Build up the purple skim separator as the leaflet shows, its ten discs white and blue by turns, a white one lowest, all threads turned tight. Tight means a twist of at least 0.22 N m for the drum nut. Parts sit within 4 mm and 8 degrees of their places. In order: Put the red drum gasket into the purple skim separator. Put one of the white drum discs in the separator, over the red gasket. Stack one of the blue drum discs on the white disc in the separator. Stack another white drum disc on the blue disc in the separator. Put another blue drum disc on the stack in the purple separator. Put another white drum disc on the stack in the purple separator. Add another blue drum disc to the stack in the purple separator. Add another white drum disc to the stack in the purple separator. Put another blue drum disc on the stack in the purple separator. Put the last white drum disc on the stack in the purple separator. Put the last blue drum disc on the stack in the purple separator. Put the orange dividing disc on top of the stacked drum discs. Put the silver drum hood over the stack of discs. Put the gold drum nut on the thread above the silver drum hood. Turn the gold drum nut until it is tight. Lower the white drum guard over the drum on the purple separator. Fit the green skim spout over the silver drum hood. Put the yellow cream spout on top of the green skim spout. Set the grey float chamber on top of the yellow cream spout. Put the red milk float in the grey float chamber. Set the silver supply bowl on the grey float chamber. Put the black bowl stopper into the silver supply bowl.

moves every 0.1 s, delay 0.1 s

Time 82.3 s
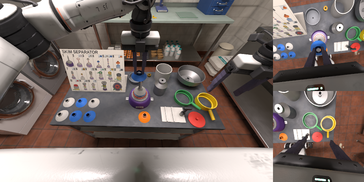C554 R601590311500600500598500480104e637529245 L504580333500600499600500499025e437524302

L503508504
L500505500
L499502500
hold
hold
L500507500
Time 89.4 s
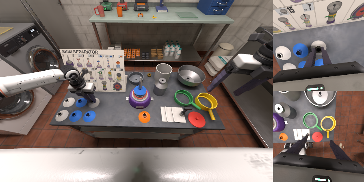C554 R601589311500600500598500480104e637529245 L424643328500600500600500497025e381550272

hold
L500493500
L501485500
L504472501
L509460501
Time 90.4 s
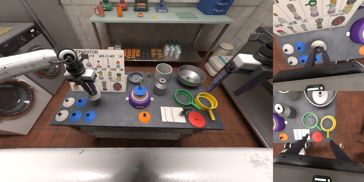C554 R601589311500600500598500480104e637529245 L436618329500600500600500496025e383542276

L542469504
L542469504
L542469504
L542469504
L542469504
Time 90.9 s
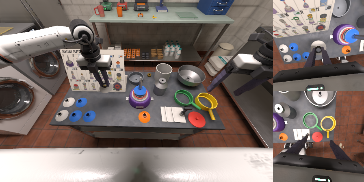C554 R601589311500600500598500480104e637529245 L459600331500600500600500497025e397535289

L541469504
L542470504
L544474505
L547479505
L549488505
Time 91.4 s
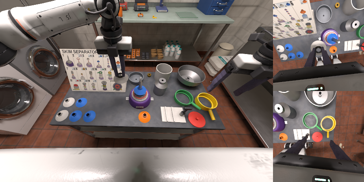C554 R601589311500600500598500480104e637529245 L483583334500600500600500497025e417527299

L548496505
L539504504
L528507503
L514508501
L504507500
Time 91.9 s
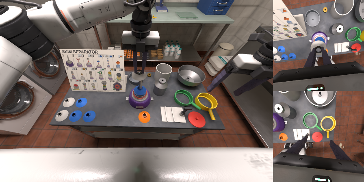C554 R601589311500600500598500480104e637529245 L506582336500600500600500497025e439525303

L500504500
L499501501500499500500
hold
L500500500
L500501500
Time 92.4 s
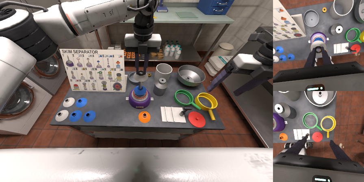C554 R601589311500600500598500480104e637529245 L507584336500600500600500498025e440526303

L500506500
L500514500
L500525500
L500532500
L500528500
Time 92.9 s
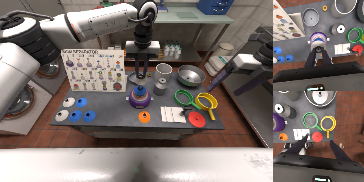C554 R601589311500600500598500480104e637529245 L507590336500600500600500498025e440529303

L500521500
L500521500
L500525500
L500527500
L500526500
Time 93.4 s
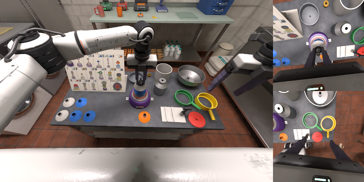C554 R601589311500600500598500480104e637529245 L507606336500600500600500498025e439536303

L500519500
L500510500500500500511
L500504500
L500501500
hold
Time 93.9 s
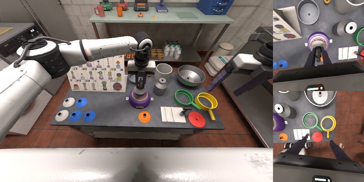C554 R601589311500600500598500480104e637529245 L507613336500600500600500498025e439541303

hold
L500500500
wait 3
L500493500
L500483500
L500468500
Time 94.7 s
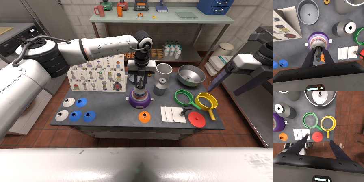C554 R601589311500600500598500480104e637529245 L507611336500600500600500498036e439540303

L499456499
L494452498500499500500
L486457495500498500506
L472470489500495500500
L460485484500493500500e456491493
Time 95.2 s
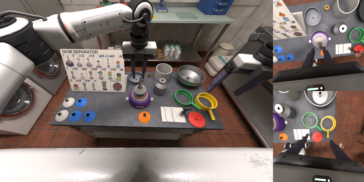C554 R601589311500600500598500480104e637529245 L502588334500600501600500501036e436529303

L453498481499492500500e452496490
L450507480499490500500
L451515480499490500500
L452520481499491501500
L454525482499491501500
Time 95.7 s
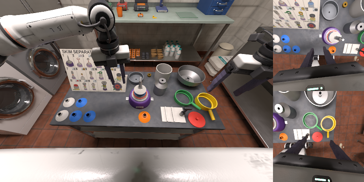C554 R601589311500600500598500480104e637529245 L476590324501600501598499518042e409529296

L455527482499490500500
L456528482499490500500
L456529482499491501500
L456529483499491501500
L456528483500491500500
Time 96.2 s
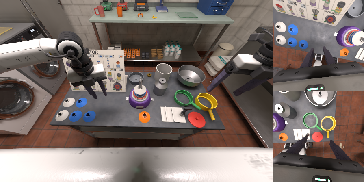C554 R601589311500600500598500480104e637529245 L451606314500600500594500535042e386536281

L456528483500491500500
L457528483500491500500
L461532485500492501500
L466536487500493501500
L477537491500495500500
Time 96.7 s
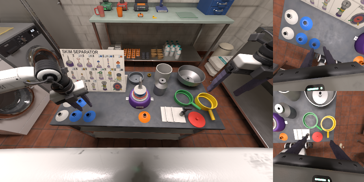C554 R601589311500600500598500480104e637529245 L428623305500600500586500550042e371542259

L489534496e499505496
L496524499
L500512500
hold
L500500501
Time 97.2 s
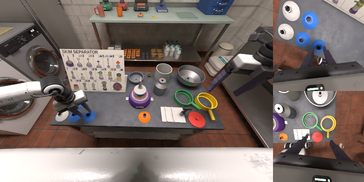C554 R601590311500600500598500480104e637529245 L423636302500600500585500553042e370544255

hold
L500500500
L500501500
L500505500
L500509500
L500513500500499500500
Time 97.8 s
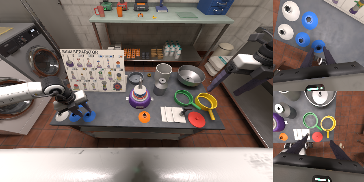C554 R601590311500600500598500480104e637529245 L423637303500600500585500553042e370545255

L500515500
L500511500
L500506500500500500478
hold
L500501500
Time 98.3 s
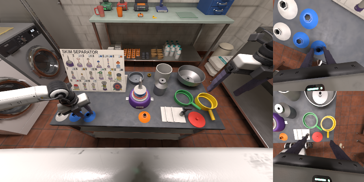C554 R601590311500600500598500480104e637529245 L423643303500600500584500554042e371547257

L500501500
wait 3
L500500500500500500494
hold
hold
L500493500
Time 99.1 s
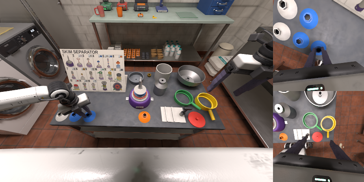C554 R601590311500600500598500480104e637529245 L423643303500600500584500554025e371547257

L501484500
L505470502
L510458504499502500500
L519455507499504500500
L529459511500506500500
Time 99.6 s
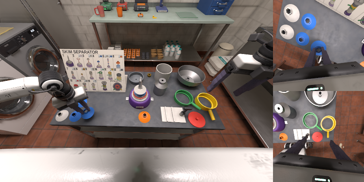C554 R601590311500600500598500480104e637529245 L427628304500600500585500552025e370544256

L536464514500508501500e517489534
L540467516499509500500
L541469516499509500500
L542470516500508500500
L542470516501508500500
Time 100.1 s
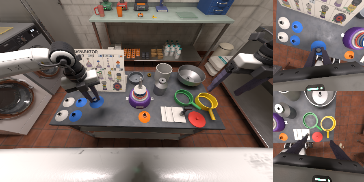C554 R601589311500600500598500480104e637529245 L447608312499600499592501538025e381538274

L541469516500509499500
L541469517500509499500
L542470517500509500500
L542470516501509500500
L542470517501508499500
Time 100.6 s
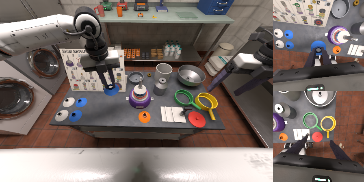C554 R601589311500600500598500480104e637529245 L471591321499600499598501522025e400531291

L543474517500509499500
L546480518500509500500
L548489519501509500500
L548496519501509500500
L540503516501508500500
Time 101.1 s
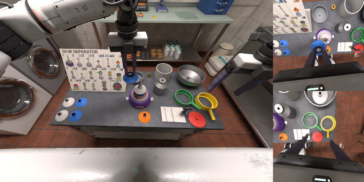C554 R601589311500600500598500480104e637529245 L496580331499600499600501505025e426524301

L529507512501505499500
L514509507501503499500
L504508503
hold
L500502500
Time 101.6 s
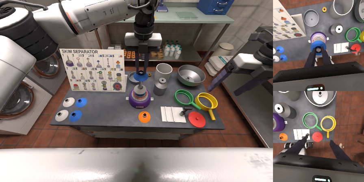C554 R601589311500600500598500480104e637529245 L507583336500600499600500497025e441525303

hold
hold
L499505500
L500513500
L500523501
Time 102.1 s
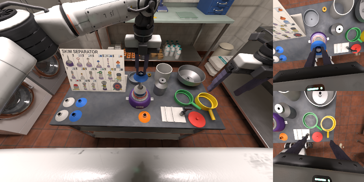C554 R601589311500600500598500480104e637529245 L507584336500600500600500497025e440526303

L500530501501500500500
L500528500
L500521500
L500520500
L499522500
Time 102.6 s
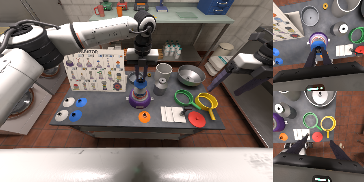C554 R601589311500600500598500480104e637529245 L507599336500600500600500497025e439533303

L500524500
L500524500
L500516500
L500508500500500500511
L500504500
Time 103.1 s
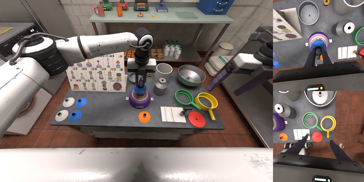C554 R601589311500600500598500480104e637529245 L507610336500600500600500497025e439539303

hold
hold
hold
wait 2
L500493500
L500484500
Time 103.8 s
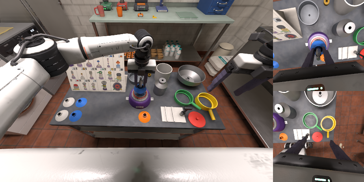C554 R601589311500600500598500480104e637529245 L507610336500600500600500497036e439539303

L500470500
L498458500
L492451500500499500500
L485451499
L474457498499498500500
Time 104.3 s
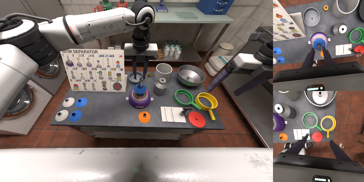C554 R601589311500600500598500480104e637529245 L505592336500600501600500498036e438530303

L463466498499496500506
L454476498500496500500e461487492
L450485497500496500500e457491489
L448492497499495500500
L447498497499495501500
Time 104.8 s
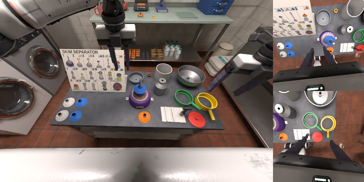C554 R601589311500600500598500480104e637529245 L484576335500600501600500504042e419522299

L447504497499496501500
L448509497499496500500
L449515498500495500500
L451520498500495501500
L452524497499496501500
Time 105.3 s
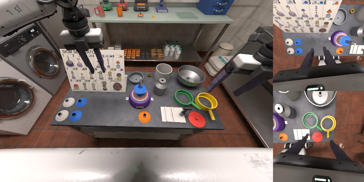C554 R601589311500600500598500480104e637529245 L452580333501600501599499514042e396526288

L453525497500496501500
L453525497500496500500
L453525498500496500500
L453525498500495501500e480507475
L454525498500495501500e483506477
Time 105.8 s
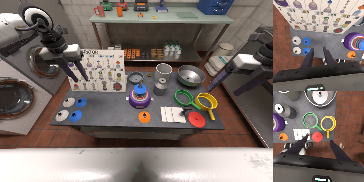C554 R601589311500600500598500480104e637529245 L426594331500600500597500522042e380534274

L453525498500496500500e485507477
L453526497500496500500e487507478
L453525497500496500500
L453525497500496501500
L454526498500496501500
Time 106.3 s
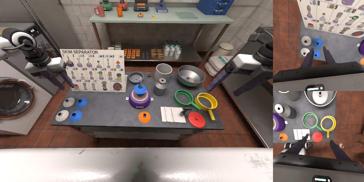C554 R601590311500600500598500480104e637529245 L399609330501600500595500530042e372537261

L456528498500496500500
L462534498500496500500
L471540499501497501500
L483540500
L492534500
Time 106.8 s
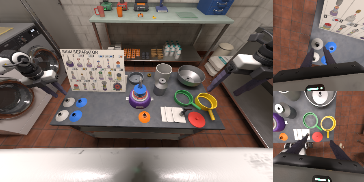C554 R601590311500600500598500480104e637529245 L379628329500600500593500537042e370542256

L497522500
L500511500
L501504500
L500501500500499500500
L500500500
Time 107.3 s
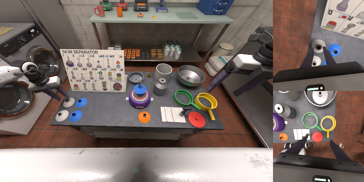C554 R601590311500600500598500480104e637529245 L378636329500600500593500537042e371545257

hold
L500500500
L500504500500499500500
L500509500500497500500
L500514500
L500515500500498500500
